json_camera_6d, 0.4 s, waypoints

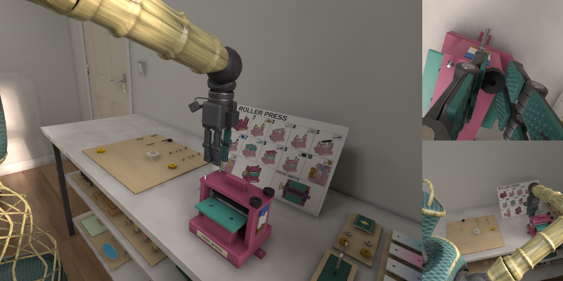R 14 40 604, -7 93 35, 61 -24 76, 22. Base. Camera 442, 7 -93 -35
{"arm": {"position": [0.014, 0.040, 0.604], "rotation": [-0.792, -0.263, 0.551, 0.608, -0.241, 0.757], "gripper": 0.022}, "base": [0.000, 0.000, 0.000]}

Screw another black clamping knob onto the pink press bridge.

{"arm": {"position": [0.014, 0.045, 0.606], "rotation": [-0.792, -0.262, 0.552, 0.607, -0.241, 0.757], "gripper": 0.009}, "base": [0.000, 0.000, 0.000]}
